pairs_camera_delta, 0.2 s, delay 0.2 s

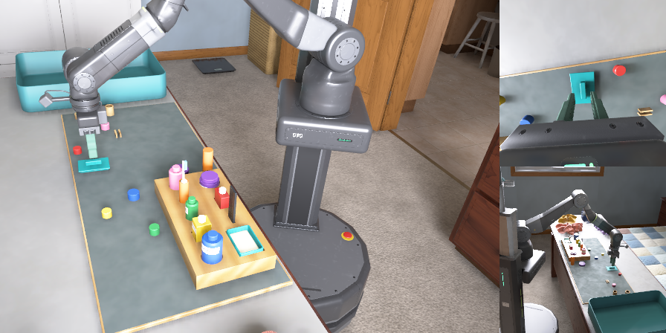R -405 -44 1147, -7 83 55, -34 -54 77, 29. Base. Camera 1400, 8 -83 -55

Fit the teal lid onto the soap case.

position x=-3 y=+4 z=+4 rotation rx=+0.0 ry=-0.1 rz=+0.2 | base forward=+0 left=+0 turn_left=+0.0
